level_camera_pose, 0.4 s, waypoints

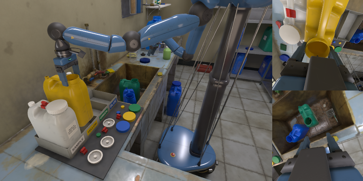R 136 484 1432, -33 93 12, 60 11 79, 60. L -322 347 657, 2 100 0, 36 -1 93, 76. Base. Camera 1039, -1 53 85, 100 1 0
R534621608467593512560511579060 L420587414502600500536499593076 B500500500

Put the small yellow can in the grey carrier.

L420595415501600499536500593066
